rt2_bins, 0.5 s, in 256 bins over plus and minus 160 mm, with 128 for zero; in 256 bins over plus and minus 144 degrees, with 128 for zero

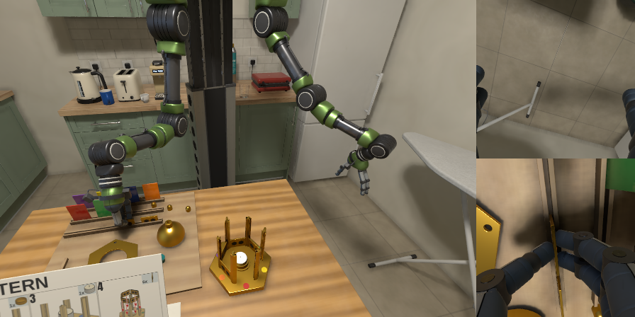R 431 -525 906, -9 2 -100, -96 25 9, 0, tips 0 -8 145, 12 7 146, -12 7 146. L 568 399 839, 0 0 -100, -100 0 0, 126, tips 0 75 145, 12 -74 147, -12 -74 147. Base. Camera 1056 -428 1484, -75 38 -54, 45 89 1

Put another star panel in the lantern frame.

0 177 174 182 128 128 140 255 128 128 128 128 128 128 128 128 128 128 128 128 128 128 128 0 128 128 128 128 128 128 128 128 128 128 128 128
